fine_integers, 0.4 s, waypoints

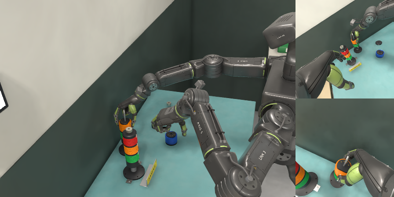R 661 139 953, -7 38 -92, 99 16 -1, 50, tips 16 14 124, 24 79 125, 7 79 125, -10 43 55, -22 42 51. L 379 273 1092, 1 -20 -98, -100 -1 -1, 82, tips 15 2 124, 24 -95 126, 6 -96 126, -10 -41 66, -21 -39 59. Base. Camera 20 1106 1798, 40 -75 -53, -90 -44 -6
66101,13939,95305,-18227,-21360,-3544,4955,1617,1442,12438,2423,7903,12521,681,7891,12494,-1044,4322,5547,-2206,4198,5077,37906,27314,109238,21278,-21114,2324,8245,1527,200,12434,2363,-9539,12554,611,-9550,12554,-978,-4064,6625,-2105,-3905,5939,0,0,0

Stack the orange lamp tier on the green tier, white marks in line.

66114,13925,95173,-18232,-21354,-3510,5647,1655,970,12464,2393,8356,12541,664,8324,12524,-1067,4356,5527,-2164,4193,5073,37948,27326,109201,21306,-21057,2284,8303,1531,256,12453,2363,-9534,12557,608,-9546,12558,-983,-4074,6631,-2078,-3896,5937,18,8,0
